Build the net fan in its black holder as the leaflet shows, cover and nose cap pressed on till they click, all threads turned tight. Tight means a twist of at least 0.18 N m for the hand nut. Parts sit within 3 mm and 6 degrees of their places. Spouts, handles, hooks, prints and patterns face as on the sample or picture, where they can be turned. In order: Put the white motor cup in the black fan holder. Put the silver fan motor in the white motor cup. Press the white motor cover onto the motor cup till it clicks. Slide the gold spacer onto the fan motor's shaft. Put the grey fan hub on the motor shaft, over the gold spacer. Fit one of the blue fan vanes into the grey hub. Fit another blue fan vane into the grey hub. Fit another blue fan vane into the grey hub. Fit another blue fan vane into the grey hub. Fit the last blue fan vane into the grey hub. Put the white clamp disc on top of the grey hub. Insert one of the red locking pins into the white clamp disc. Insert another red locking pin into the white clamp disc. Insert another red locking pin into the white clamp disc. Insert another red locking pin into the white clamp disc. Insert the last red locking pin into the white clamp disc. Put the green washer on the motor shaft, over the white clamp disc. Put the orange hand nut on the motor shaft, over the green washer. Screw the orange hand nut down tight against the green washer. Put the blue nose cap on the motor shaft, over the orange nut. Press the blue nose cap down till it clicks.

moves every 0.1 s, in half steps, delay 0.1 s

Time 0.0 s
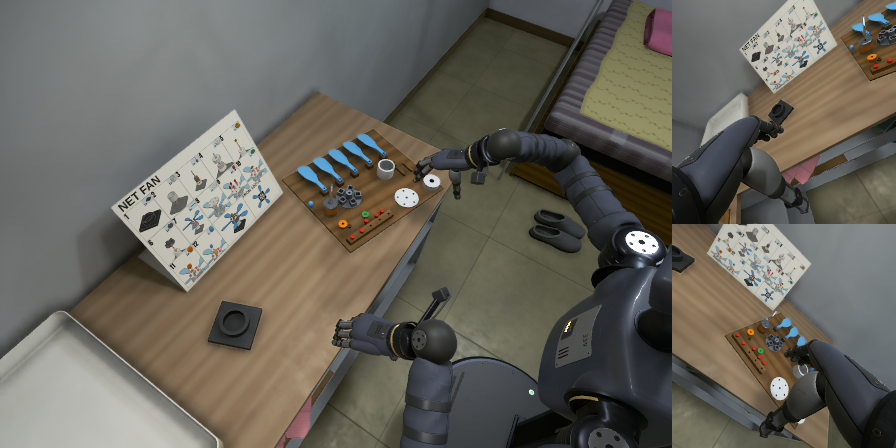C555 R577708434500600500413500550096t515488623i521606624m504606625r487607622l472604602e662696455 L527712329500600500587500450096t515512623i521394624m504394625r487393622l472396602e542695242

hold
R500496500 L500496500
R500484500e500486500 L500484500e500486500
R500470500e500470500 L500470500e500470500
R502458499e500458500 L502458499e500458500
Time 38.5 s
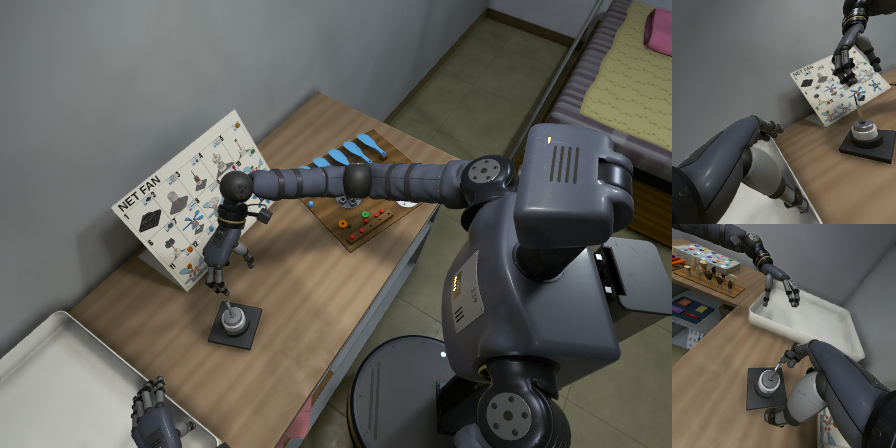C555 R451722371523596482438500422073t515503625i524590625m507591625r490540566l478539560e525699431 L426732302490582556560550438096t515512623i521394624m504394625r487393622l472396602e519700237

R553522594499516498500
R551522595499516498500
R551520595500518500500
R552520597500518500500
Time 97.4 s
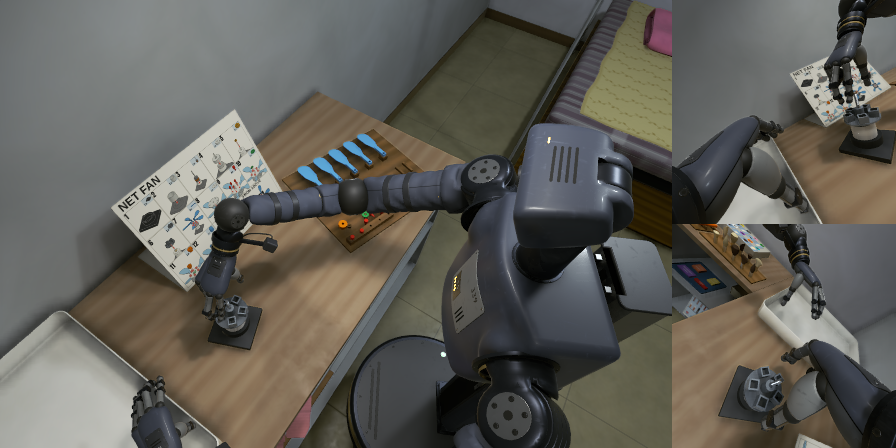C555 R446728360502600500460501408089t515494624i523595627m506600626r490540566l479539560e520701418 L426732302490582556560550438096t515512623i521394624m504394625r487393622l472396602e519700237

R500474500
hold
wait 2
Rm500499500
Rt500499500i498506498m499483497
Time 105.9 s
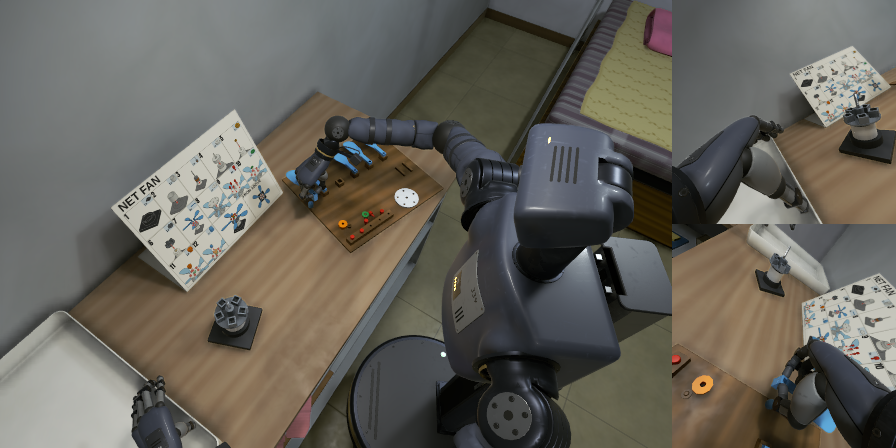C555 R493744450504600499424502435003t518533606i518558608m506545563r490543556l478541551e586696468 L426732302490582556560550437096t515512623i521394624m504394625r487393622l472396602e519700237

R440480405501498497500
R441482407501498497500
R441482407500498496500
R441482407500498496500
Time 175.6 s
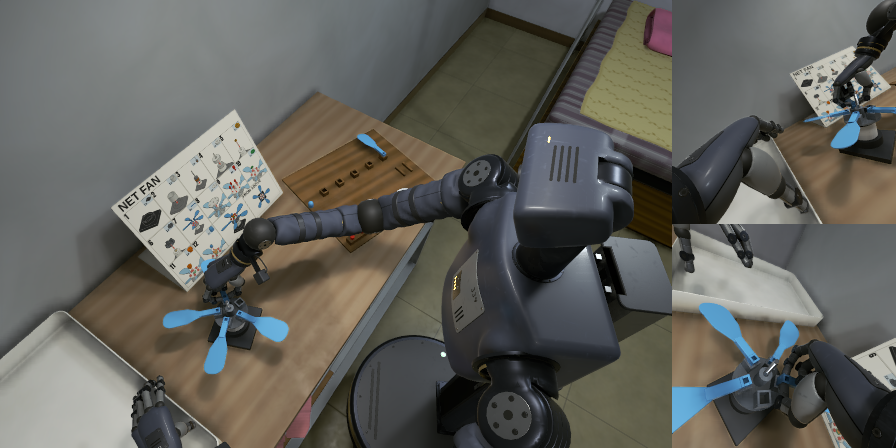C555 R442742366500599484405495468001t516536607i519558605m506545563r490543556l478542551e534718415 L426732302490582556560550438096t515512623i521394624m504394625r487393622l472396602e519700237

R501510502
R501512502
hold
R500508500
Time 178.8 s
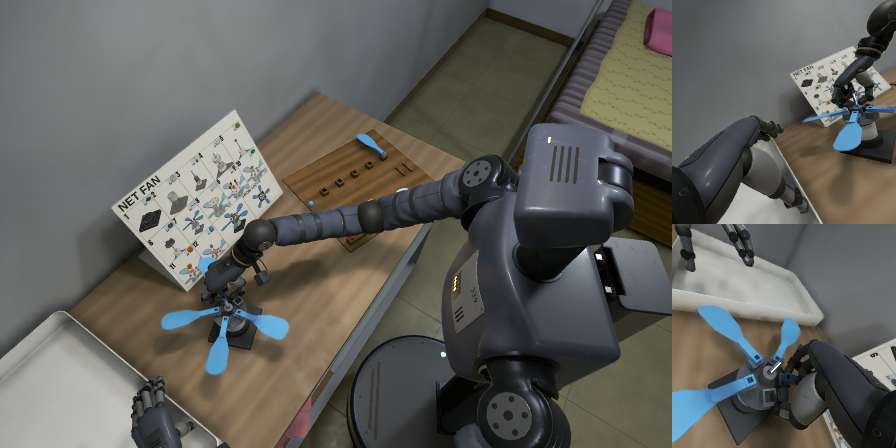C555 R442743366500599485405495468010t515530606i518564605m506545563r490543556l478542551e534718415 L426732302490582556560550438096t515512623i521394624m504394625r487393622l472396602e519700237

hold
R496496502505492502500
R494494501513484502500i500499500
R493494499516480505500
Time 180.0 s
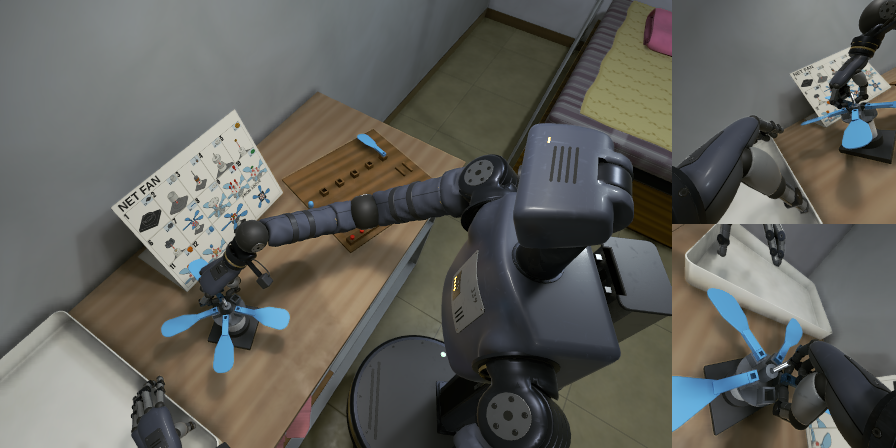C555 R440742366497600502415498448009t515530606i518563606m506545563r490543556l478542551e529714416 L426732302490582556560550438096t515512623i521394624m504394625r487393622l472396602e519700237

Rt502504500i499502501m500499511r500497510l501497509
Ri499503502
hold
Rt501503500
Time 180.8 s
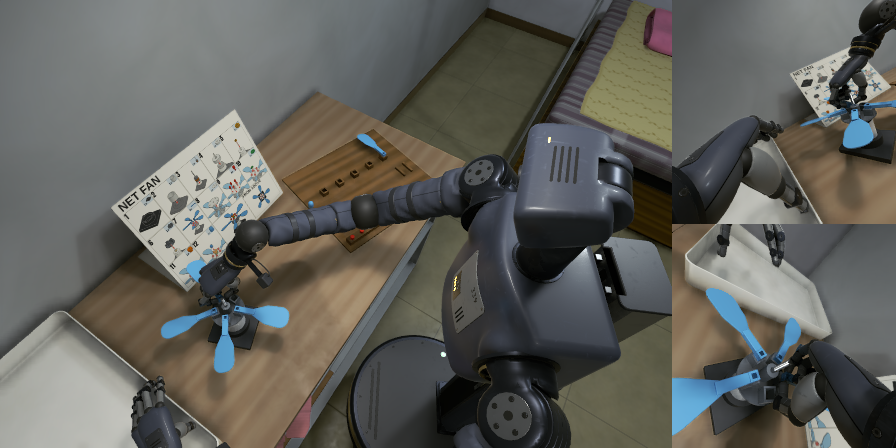C555 R440741366496600501415498448004t518535606i518565607m506544574r490540566l479539560e529714416 L426732302490582556560550438096t515512623i521394624m504394625r487393622l472396602e519700237

Rt500505497i501493498m500500497r500500497l501500497
Rt501508496i501492496m500500497l501500497
Ri501494497m500500497r500500497l501501497
Rt501507498i501493497m500500497r500500497l501501497
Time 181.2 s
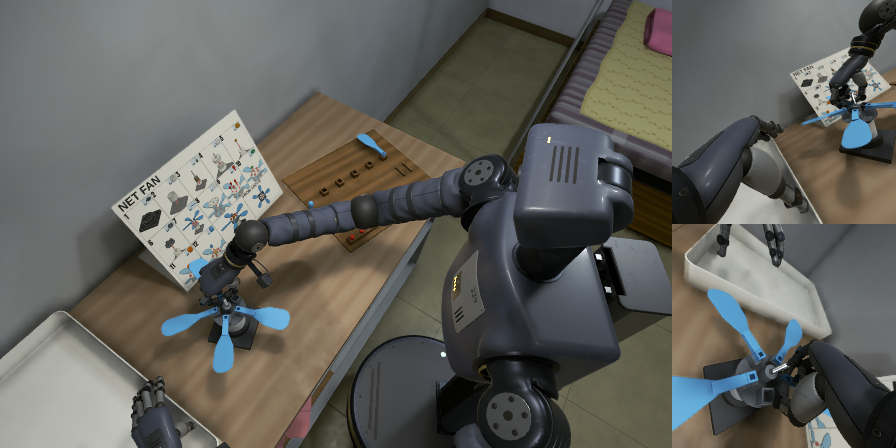C555 R440741366496600501415498448001t518536604i518562607m506544571r490540563l479539557e529714416 L426732302490582556560550438096t515512623i521394624m504394625r487393622l472396602e519700237

Rm500500497
Rt501507497i502492496m500500497r500501497l500500498
Ri502491496m500500497l500500498
Rt501508496m500500497r500501497l500500498
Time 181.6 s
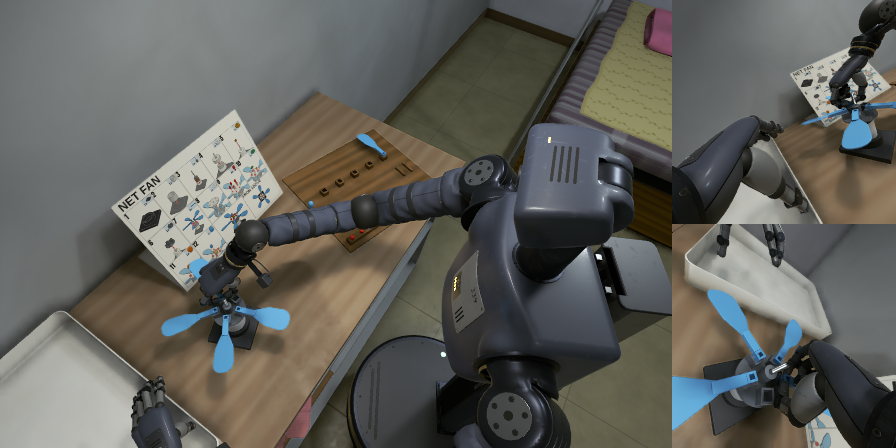C555 R440741366496600501415498448001t518537605i518562607m506544567r490540560l479540554e529714416 L426732302490582556560550438096t515512623i521394624m504394625r487393622l472396602e519700237

hold
Rm500501498r500501498l500501499
Rt501510495i501489494l500501499
R501500502496498497500t502513493i502487492r500501499l500501499
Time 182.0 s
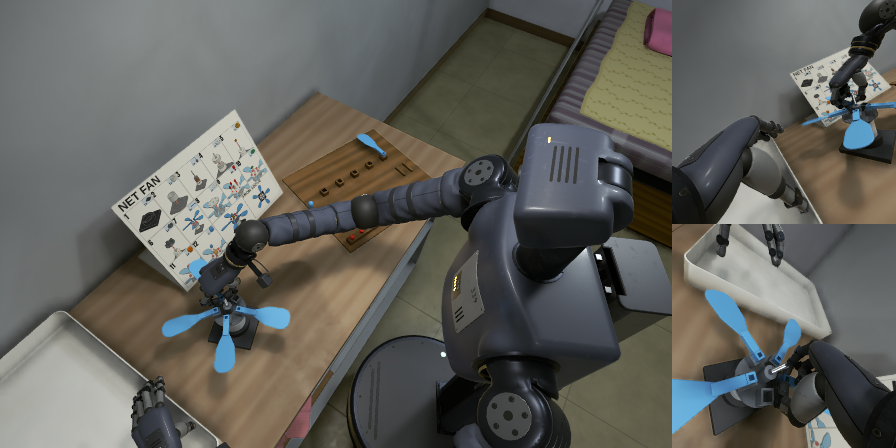C555 R440741366496600501414498448001t518537605i519561608m506544564r490541557l478540552e529714416 L426732302490582556560550438096t515512623i521394624m504394625r487393622l472396602e519700237

R502502499493496495500i503486492m500501499r500502499l500501499
R502504499493496495500i503486492
R504506498493498495500t501513492
R504508498
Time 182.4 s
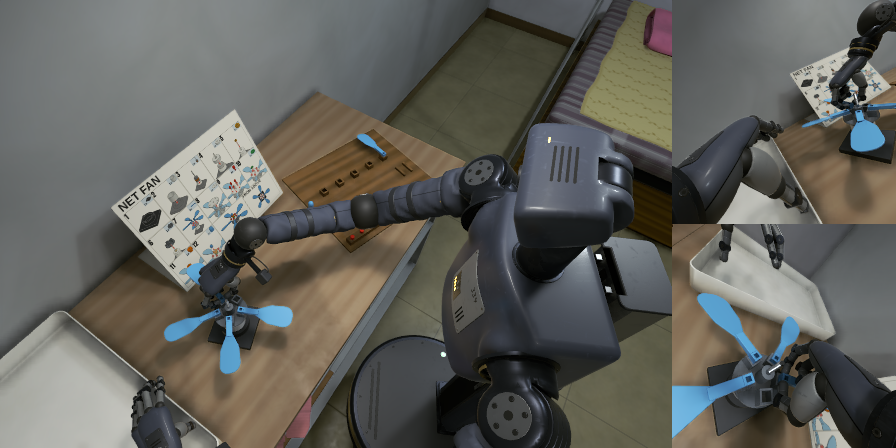C555 R440742366499600497416498446001t519537606i521561608m506545563r490543556l478542551e529713416 L426732302490582556560550438096t515512623i521394624m504394625r487393622l472396602e519700237

R502508499
R500510500
R500512500
R500516500
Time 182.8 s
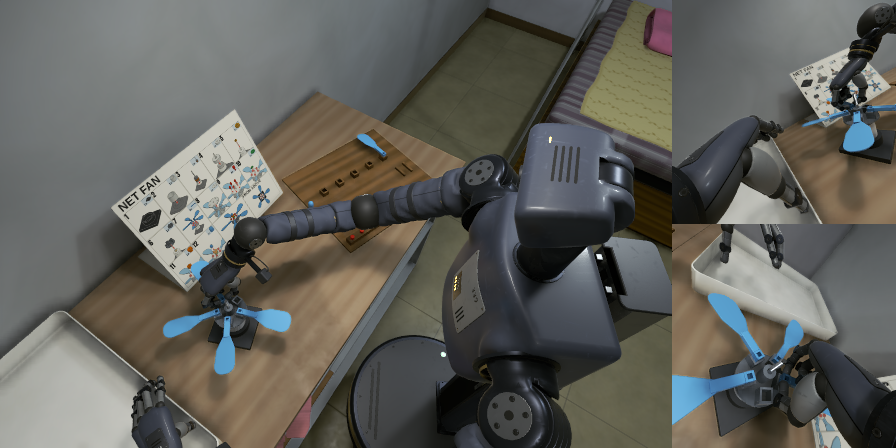C555 R441743365500600495416497447001t519537605i520561607m506545563r490543556l478542551e529714416 L427732302490582556560550438096t515512623i521394624m504394625r487393622l472396602e519700237

R500518500
R502520499
R502520499
hold
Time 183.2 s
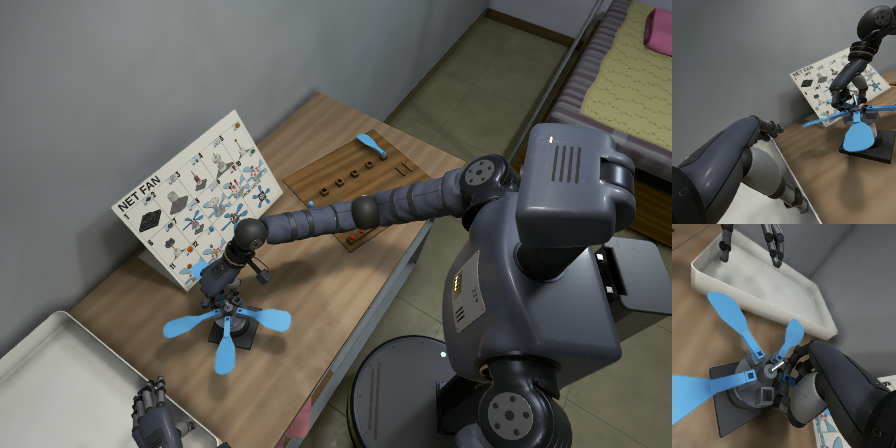C555 R440744365500600495416497447001t518537605i520561607m506545563r490543556l478542551e529714416 L427732302490582556560550438096t515512623i521394624m504394625r487393622l472396602e519700237

hold
R503510501
R501504502
R500504500
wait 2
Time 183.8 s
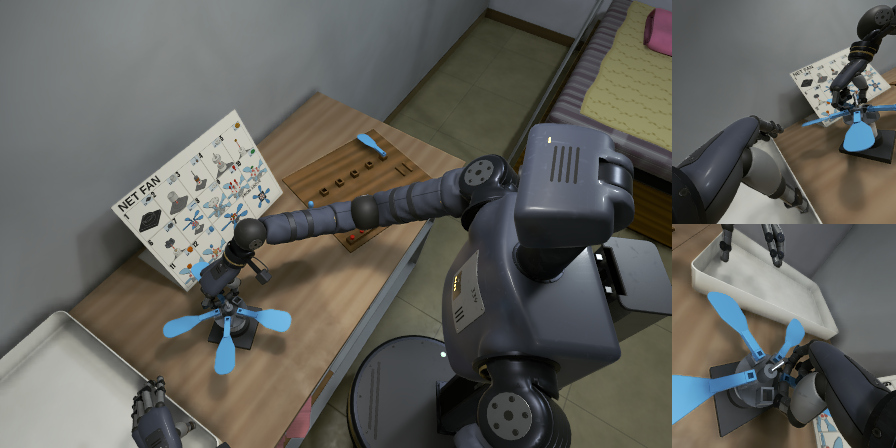C555 R440744365500600495416498446001t518537605i520561607m506545563r490543556l478542551e529714416 L426732302490582556560550438096t515512623i521394624m504394625r487393622l472396602e519700237

hold
Rt501511495i500490495
Rt500504498i500496498
Rt500499500i500501500
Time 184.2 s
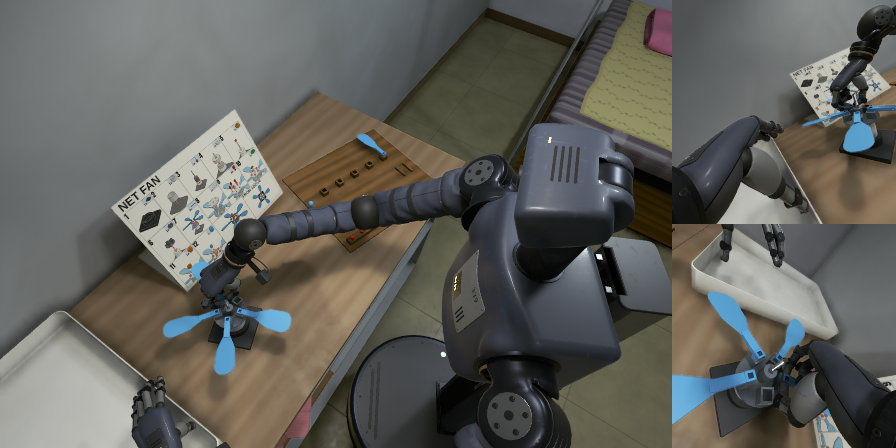C555 R440744365500600495416498446001t518537605i520561607m506545563r490543556l478542551e529714416 L426732302490582556560550438096t515512623i521394624m504394625r487393622l472396602e519700237

Rt501498500i501502500
R500504500t500496501i500504500
Rt500495501i500505501
R502502499500498500500t499491502i499509502m500499505r500498504l501498504
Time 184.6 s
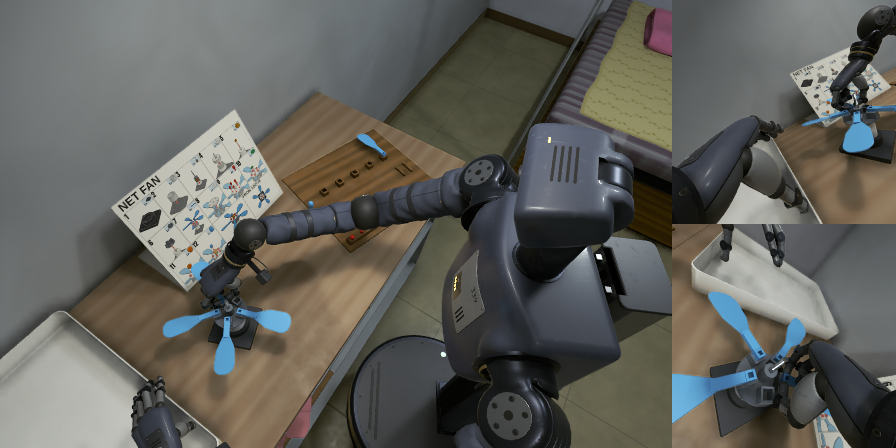C555 R440744365500600495416498446003t519536604i520562606m506545563r490543556l478542551e529714416 L426732302490582556560550438096t515512623i521394624m504394625r487393622l472396602e519700237

R500502500t499489503i498509502m500498507r500499503l500499503
R500502500500500500500t499494501i498509502m500498507r500498506l501498506
Rt500495501i497509503m500500506r500499504l500500503
Ri496509503m500500504r500500504l500500503
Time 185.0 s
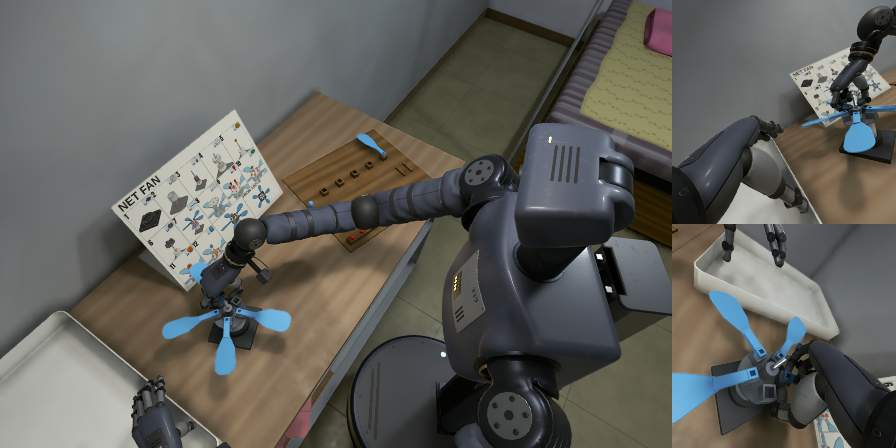C555 R441744365501600495416498446013t517527606i519566606m506543569r490542560l478540555e529714416 L427732302490582556560550438096t515512623i521394624m504394625r487393622l472396602e519700237

Ri496509503m500500503r500500502l500500502
R496502500t501496502i496510504r500500502l501499503
R496502500i496511504r500500502l501500501
Rr500500502l500500501
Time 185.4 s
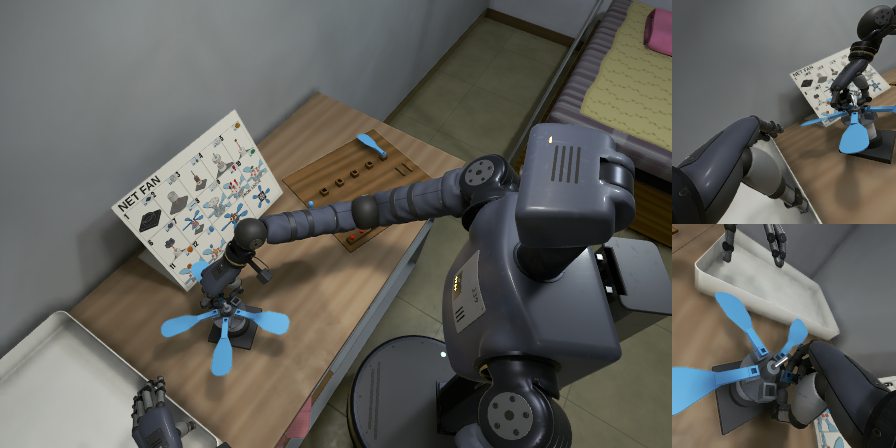C555 R441744365501600495416498446014t516526605i518567606m506543574r490541564l478540558e529714416 L427732302490582556560550438096t515512623i521394624m504394625r487393622l472396602e519700237

Rt502496502i496512504r500499501
R496502500
Ri496513505
Rt503496502
Ri496514505
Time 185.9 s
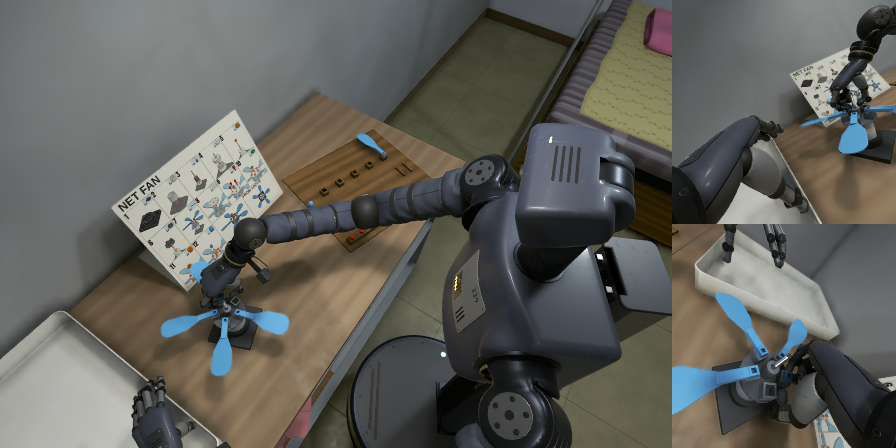C555 R441744365501600495416498446014t516526606i517567606m506543574r490540566l478539559e529714416 L427732302490582556560550438096t515512623i521394624m504394625r487393622l472396602e519700237

Rt503495502
R496504500501500502500
R496504502504492507500t504495502i496515504
R496506502507484512500t504494502
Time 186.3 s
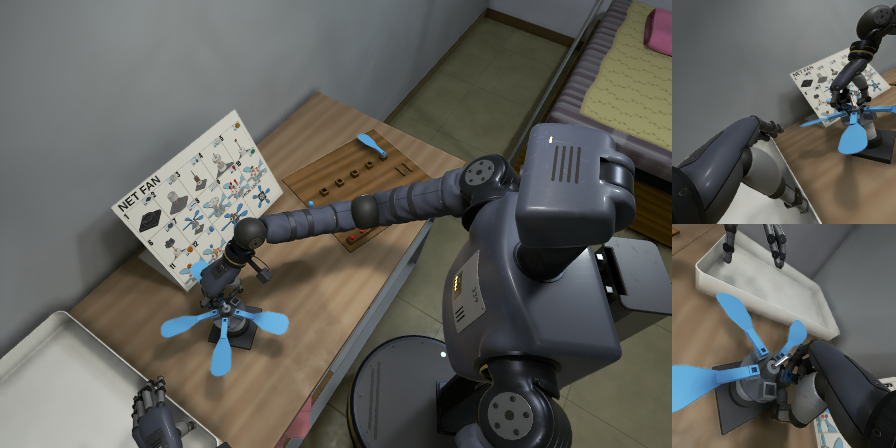C555 R441743365501600495417498445014t516526606i517567607m506543574r490540566l478539559e529714416 L427732302490582556560550438096t515512623i521394624m504394625r487393622l472396602e519700237

R497506504508478519500i495516505
R497508504506478524500
R496508505502480529500
R494510506498482530500t503493502i495517504
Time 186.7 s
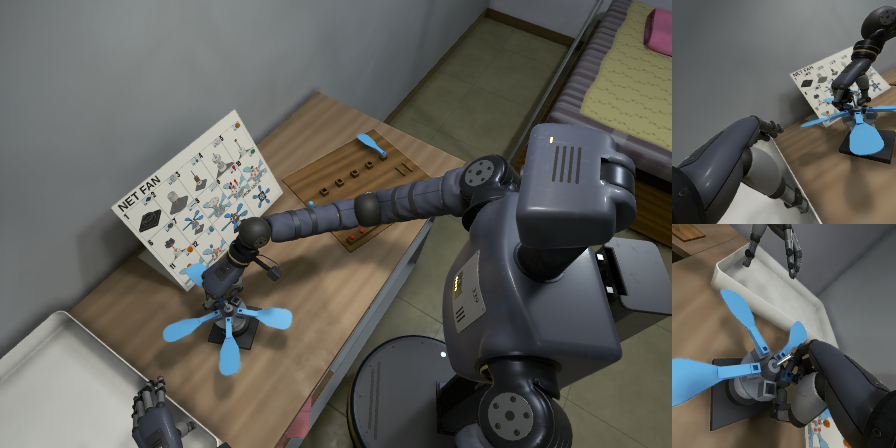C555 R441743365488599497427489432014t517526605i518568607m506543574r490540566l478539559e531715418 L427732302490582556560550438096t515512623i521394624m504394625r487393622l472396602e519700237

R496514505493486529500t501498501i499503500
R500506500487490530500t498505498m500500499l501500499
R503502501483494527500t498512496i502487497m500500497r500500497l501500497
R503502501485496524500t500516494i503484495m500500497
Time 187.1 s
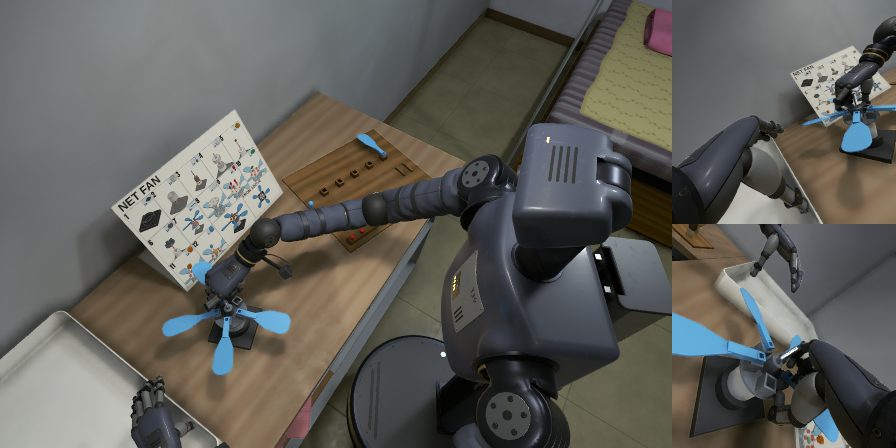C555 R439745366468594489438470427021t518524606i515578610m506543573r490540566l479539559e538719422 L426732302490582556560550438096t515512623i521394624m504394625r487393622l472396602e519700237

R498502501490498515500i502487496m500500497r500500497l501500497
R498502501t499490503i500499500m500500503r500500503l500500503
Rt499491503i501496499m500500503r500500503l500500503
Rt499498501i501492497m500500499r499501499l500501500
